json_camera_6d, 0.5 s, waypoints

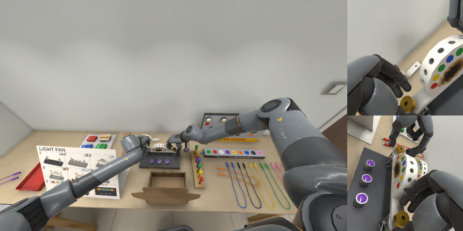R 4 216 757, 0 75 66, -90 -28 33, 37, tips 17 20 123, 26 74 124, 6 73 124, -13 42 61. L -182 212 761, -2 75 66, -14 65 -74, 36, tips 16 -20 123, 26 -72 124, 6 -73 124, -13 -41 61. Base. Camera 782, 0 -74 -67
{"right": {"position": [0.004, 0.216, 0.757], "rotation": [-0.433, 0.594, -0.679, -0.901, -0.282, 0.328], "gripper": 0.037, "thumb": [0.017, 0.020, 0.123], "index": [0.026, 0.074, 0.124], "middle": [0.006, 0.073, 0.124], "ring": [-0.013, 0.042, 0.061]}, "left": {"position": [-0.182, 0.212, 0.761], "rotation": [0.990, 0.103, -0.094, -0.138, 0.655, -0.743], "gripper": 0.036, "thumb": [0.016, -0.020, 0.123], "index": [0.026, -0.072, 0.124], "middle": [0.006, -0.073, 0.124], "ring": [-0.013, -0.041, 0.061]}, "base": [0.000, 0.000, 0.000]}

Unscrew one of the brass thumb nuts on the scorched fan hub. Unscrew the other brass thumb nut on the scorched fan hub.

{"right": {"position": [0.004, 0.216, 0.758], "rotation": [-0.951, 0.205, -0.232, -0.309, -0.627, 0.715], "gripper": 0.037, "thumb": [0.017, 0.020, 0.123], "index": [0.026, 0.073, 0.124], "middle": [0.006, 0.073, 0.124], "ring": [-0.013, 0.041, 0.066]}, "left": {"position": [-0.186, 0.212, 0.763], "rotation": [0.574, 0.544, -0.612, -0.819, 0.376, -0.434], "gripper": 0.037, "thumb": [0.016, -0.020, 0.123], "index": [0.026, -0.073, 0.124], "middle": [0.006, -0.073, 0.124], "ring": [-0.013, -0.040, 0.066]}, "base": [0.000, 0.000, 0.001]}
